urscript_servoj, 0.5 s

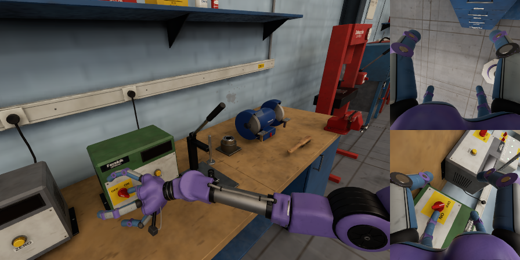R joints 51 -5 39 55 -27 -28, 986 -97 135, 89 38 -24, 34 -22 91, 139, tips 0 -80 179, 79 0 179, 0 79 179, -79 0 179. L joints 17 126 130 -95 80 -48, 466 414 379, 39 14 -91, 46 -89 6, 195, tips 0 110 179, 110 0 179, 0 -110 179, -110 0 179. Camera 507 169 589, 46 -79 -41, -88 -47 -8
servoj([0.8958, -0.0873, 0.6791, 0.9679, -0.4767, -0.4818]) # right
rq_move(73) # right
set_thumb([0.000, -0.080, 0.179]) # right
set_index([0.079, 0.000, 0.179]) # right
set_middle([0.000, 0.079, 0.179]) # right
set_ring([-0.079, 0.000, 0.179]) # right
servoj([0.2901, 2.2010, 2.2618, -1.6550, 1.3902, -0.8295]) # left
rq_move(0) # left
set_thumb([0.000, 0.110, 0.179]) # left
set_index([0.110, 0.000, 0.179]) # left
set_middle([0.000, -0.110, 0.179]) # left
set_ring([-0.110, 0.000, 0.179]) # left

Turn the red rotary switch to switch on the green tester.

servoj([0.9266, -0.0901, 0.6002, 1.0550, -0.4355, -0.5908]) # right
rq_move(72) # right
set_index([0.080, 0.000, 0.179]) # right
set_middle([0.000, 0.080, 0.179]) # right
set_ring([-0.080, 0.000, 0.179]) # right
servoj([0.2891, 2.2012, 2.2608, -1.6543, 1.3893, -0.8299]) # left
